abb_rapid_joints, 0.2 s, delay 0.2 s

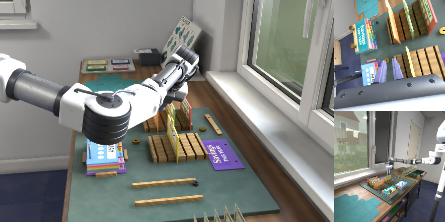R joints 33 74 -83 92 104 -80 -30, 718 231 157, -26 50 -83, 95 0 -30, 16. Torso joints 671. Base. Camera 540 -859 627, 17 90 -40, 98 -18 2
MoveAbsJ [33.2,74.2,-83.2,91.7,104.2,-80.2,-29.6], vmax, fine, tool0;
g_MoveTo 16.5;
Set_torso [671.2];
Set_base [0.0,0.0,0.0];

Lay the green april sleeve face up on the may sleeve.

MoveAbsJ [21.5,76.2,-83.1,82.5,95.4,-71.3,-31.0], vmax, fine, tool0;
